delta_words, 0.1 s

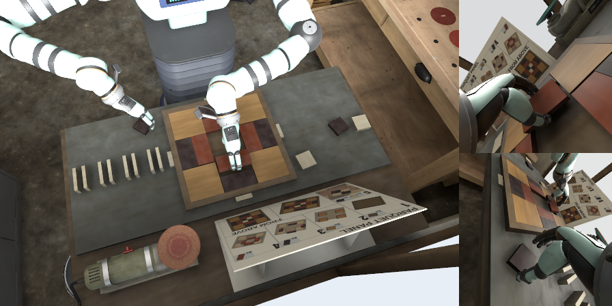R -249 810 471, 0 100 0, 88 0 -48, 63, tips 13 1 105, 20 76 105, 5 77 106. L 36 806 341, 13 96 -24, -27 26 93, 45, tips 12 -9 105, 20 -66 106, 6 -66 105. Base. Camera 861, 3 91 41, 100 -3 0

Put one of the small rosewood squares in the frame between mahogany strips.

R down 18 away 1 tipaway 0 close 7t500503500i500495500m500495500 L left 1 down 7 near 1 tipnear 1 tipleft 2 close 15t501488499i499505500m500507498 B500500500
